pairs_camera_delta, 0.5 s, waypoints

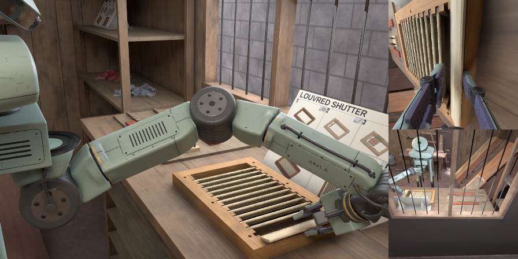R 263 215 862, -35 42 84, 30 90 -32, 29. Base. Camera 541, 1 -95 -32

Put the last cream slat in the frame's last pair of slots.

position x=+0 y=+0 z=+0 rotation rx=+0.5 ry=+0.0 rz=-0.1 grip=-28 | base forward=+0 left=+0 turn_left=+0.0
